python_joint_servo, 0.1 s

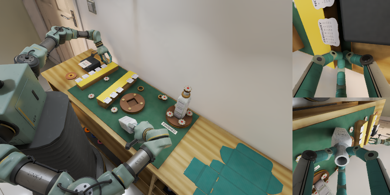R joints 89 34 -89 71 -75 96 92, 535 -96 195, -28 66 -70, 8 74 67, 23, tips 0 -19 145, 17 10 146, -17 11 146. L joints 68 83 -94 54 -65 80 86, 399 641 39, 33 -41 -85, -81 34 -48, 2, tips 0 11 147, 5 -1 144, -9 -5 147. Torso joints 324. Base. Camera 491 -511 898, 14 65 -75, 99 -16 4
right.servo_j([1.550, 0.599, -1.556, 1.245, -1.305, 1.668, 1.602])
right.gripper.move(0.023)
right.move_thumb(0.000, -0.019, 0.145)
right.move_index(0.017, 0.010, 0.146)
right.move_middle(-0.017, 0.011, 0.146)
left.servo_j([1.193, 1.444, -1.634, 0.937, -1.132, 1.393, 1.494])
left.gripper.move(0.002)
left.move_thumb(0.000, 0.011, 0.147)
left.move_index(0.005, -0.001, 0.144)
left.move_middle(-0.009, -0.005, 0.147)
torso.move(0.324)
base.move(0.000, 0.000, 0.000)

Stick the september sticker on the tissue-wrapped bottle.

right.servo_j([1.549, 0.595, -1.558, 1.236, -1.305, 1.673, 1.594])
right.gripper.move(0.008)
right.move_thumb(0.002, 0.000, 0.135)
right.move_index(-0.008, -0.004, 0.130)
right.move_middle(0.007, -0.001, 0.132)
left.servo_j([1.200, 1.435, -1.629, 0.986, -1.143, 1.352, 1.558])
left.gripper.move(0.005)
left.move_thumb(0.000, 0.010, 0.147)
left.move_index(0.010, -0.007, 0.147)
left.move_middle(-0.009, -0.005, 0.146)
